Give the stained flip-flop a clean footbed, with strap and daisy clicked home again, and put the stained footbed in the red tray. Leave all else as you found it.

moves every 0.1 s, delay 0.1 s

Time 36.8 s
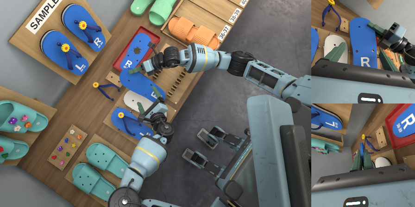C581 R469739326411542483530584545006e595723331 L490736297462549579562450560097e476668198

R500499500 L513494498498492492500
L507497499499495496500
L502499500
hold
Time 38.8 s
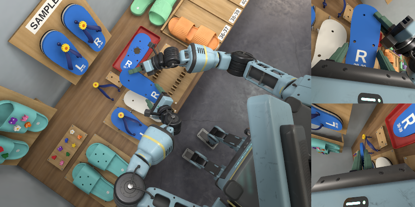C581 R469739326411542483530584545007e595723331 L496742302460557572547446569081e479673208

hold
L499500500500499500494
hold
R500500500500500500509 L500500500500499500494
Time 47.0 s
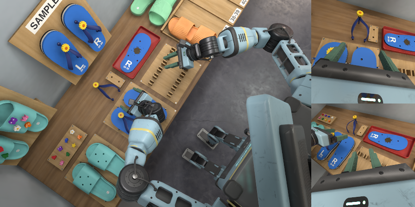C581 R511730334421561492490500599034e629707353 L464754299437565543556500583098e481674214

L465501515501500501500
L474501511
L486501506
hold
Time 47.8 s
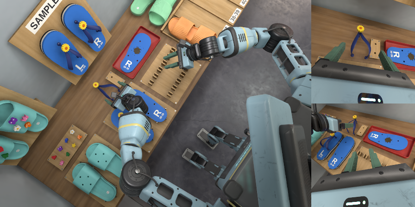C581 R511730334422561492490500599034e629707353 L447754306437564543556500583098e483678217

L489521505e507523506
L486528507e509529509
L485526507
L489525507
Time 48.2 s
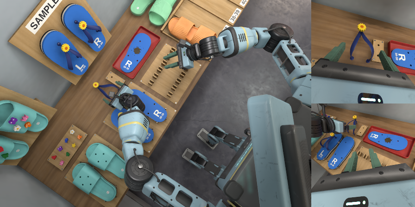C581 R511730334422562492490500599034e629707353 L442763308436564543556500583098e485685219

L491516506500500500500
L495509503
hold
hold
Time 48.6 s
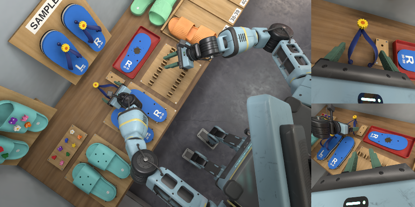C581 R511730334422561492490500599034e629707353 L439769310436564543556500583098e489692224

L500500500500500500460
L500500500500500500460
L500500500500500500460
L500500500500500500460
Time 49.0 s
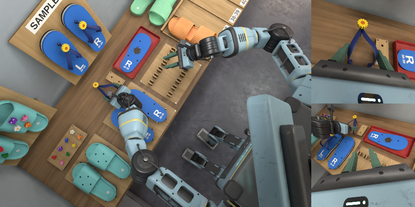C581 R511730334422561492490500599034e629707353 L439769310436564543556500583077e490692224

L500500500500500500490
L500500500500500500490
L500500500500500500490
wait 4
L500486500
L502472499
L511464496
L524469491
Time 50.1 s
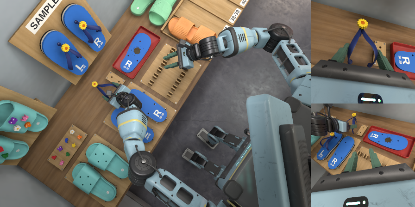C581 R511730334422561492490500599034e629707353 L439763310436564543556500583076e487688222

L535479487500499500500
L543491483e493485489
L547498482
L547499482
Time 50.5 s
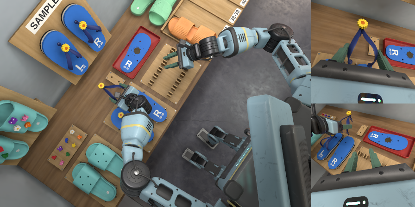C581 R511730334422562492490500599034e629707353 L453754305436564542555500583076e482679216

L548503482
L547505482500499500500
L546509482
L545511483e504508508
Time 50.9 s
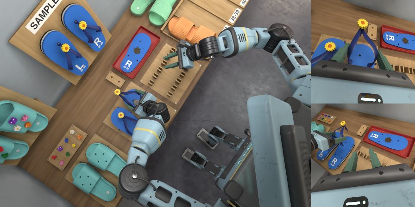C581 R511730334422562492490500599034e629707353 L473754296436564542555500584076e482678214

L538510485
L528507489
L515505494
hold
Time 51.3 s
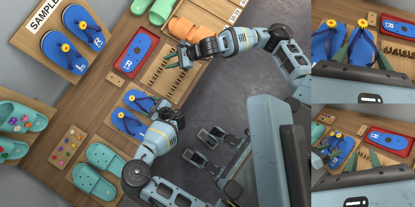C581 R511730334421561492490500599034e629707353 L489758290436564542554500584076e483682216

hold
hold
L495501502500499500500
L491503504
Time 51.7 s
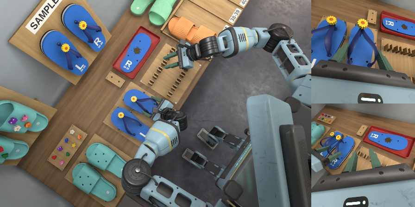C581 R511730334422561492490500599034e629707353 L490759290436564542554500584076e483683217

L492504504
L495505503
L498505501
L500506500
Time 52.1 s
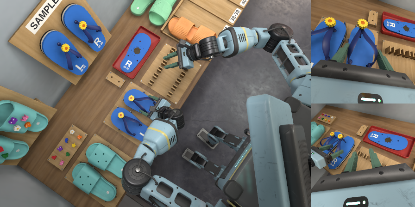C581 R511730334422561492490500599034e629707353 L487761291435564541554500584076e483683217

L500507500
L500508500
L500509500
L500509500
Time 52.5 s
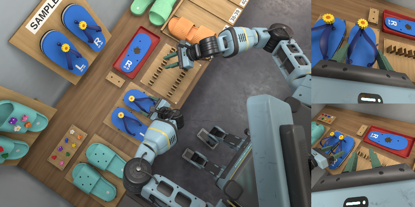C581 R511730334422561492490500599034e629707353 L487764291435564541554500584076e484685217

L500509500
L500508500
L500505500
hold
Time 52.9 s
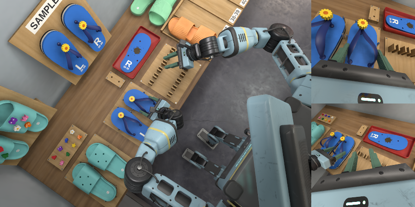C581 R511730334421561492490500599034e629707353 L487766291435564542554500584076e485688217

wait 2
L500506499
L499509500
L499512500
L498515500
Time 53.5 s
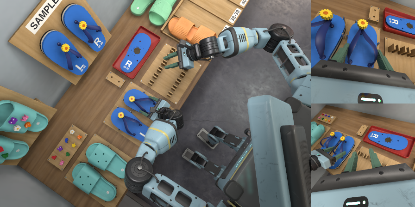C581 R511730334421561492490500599034e629707353 L487766291435563542554500584076e485688218

L498517500
L499518500
hold
L499518500
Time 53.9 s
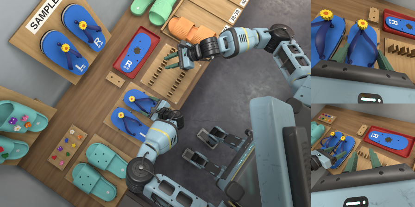C581 R511730333422561492490500599034e629707353 L487767291433561542554500584076e485689218

hold
L499516500
L499510500
L500503499
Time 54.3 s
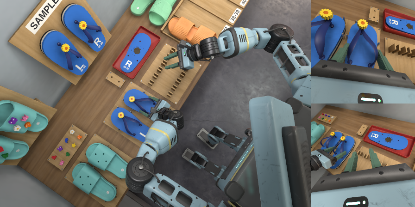C581 R511730334422561492490500599034e629707353 L487767291433561542554500584076e485689218

L500497499e499491500
L501491499
L500490499
hold
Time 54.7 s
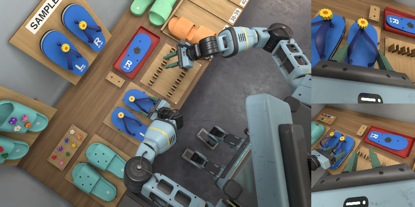C581 R510730334421561492490500599034e629707353 L487766291435564541554500584076e484687218

L500500500
hold
L500501500
L500504499
L500507499
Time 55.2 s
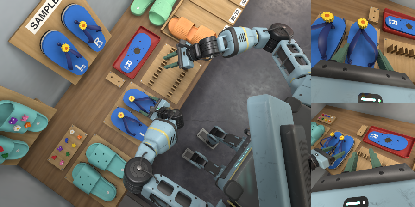C581 R511730334421561492490500599034e629707353 L487765291435564541554500584076e484686218

L500509499
L500508499
L501505499
hold
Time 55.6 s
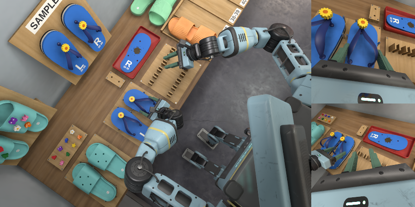C581 R511730334421561492490500599034e629707353 L487767291435564541554500584076e485688218

hold
L501504499499500500520
hold
hold
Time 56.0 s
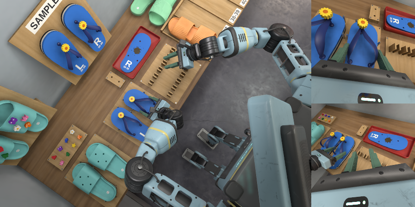C581 R511730334422561492490500599034e629707353 L487768291435564541554500584085e485688218

hold
L503493498
L510483494
L516472491
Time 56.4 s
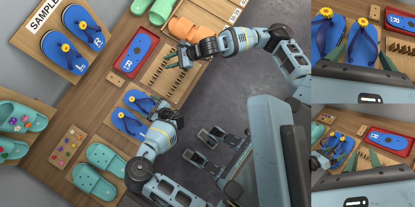C581 R511730334422561492490500599034e629707353 L488766290435564541554500584096e485688218

L519465488
L521460487
L522456487e496473498
L520458488e498474499
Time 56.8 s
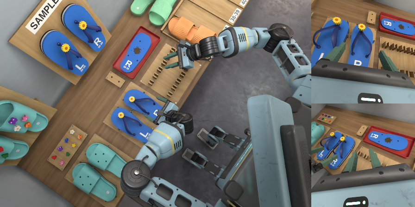C581 R511730334421561492490500599034e629707353 L497750285435564541554500584096e483680216

L516467490e499480499
L510479494e500488500
L504491498e499495500
Le499499500
